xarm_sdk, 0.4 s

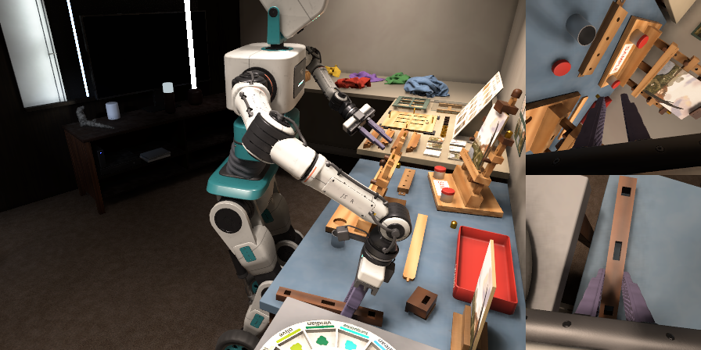R 367 -525 7, -26 2 -97, 9 100 0, 29. L 445 218 148, 77 -45 -46, 64 52 56, 28. Base. Camera 353 -1219 669, -24 87 -43, 97 26 -1
right.set_servo_cartesian([366.9, -524.7, 6.7, -179.9, -15.2, 175.0])
right.set_gripper_position(194)
left.set_servo_cartesian([445.4, 218.3, 147.7, 129.2, 43.4, 88.8])
left.set_gripper_position(183)
base.move(0.0, 0.0, 0.0)

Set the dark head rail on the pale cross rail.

right.set_servo_cartesian([366.4, -518.6, 44.4, -179.6, -15.3, 172.7])
right.set_gripper_position(0)
left.set_servo_cartesian([445.5, 218.4, 147.4, 129.2, 43.4, 88.8])
